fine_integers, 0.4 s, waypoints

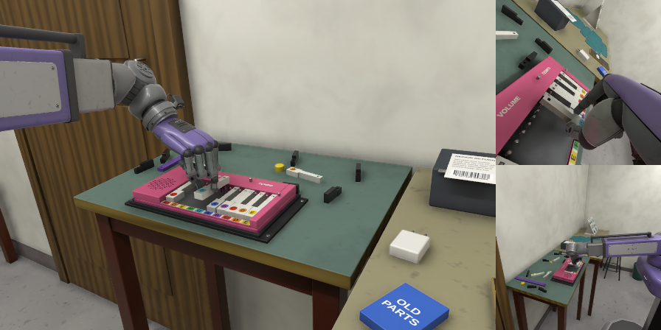R 583 -82 918, -4 -13 -99, -12 -98 13, 1, tips 16 33 122, 16 64 122, 7 34 78, -8 30 71, -17 31 63. Base. Camera 31 -453 1214, 83 42 -37, 43 -90 -7
58255,-8221,91802,30020,-1898,-503,70,1597,3313,12174,1581,6400,12236,668,3366,7766,-812,2953,7071,-1698,3135,6282,0,0,0

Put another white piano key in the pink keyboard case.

58305,-8299,91195,29922,-1399,-843,0,1689,3833,11996,1585,6032,12157,661,3353,7809,-843,2934,6940,-1634,3143,6465,3,1,-1
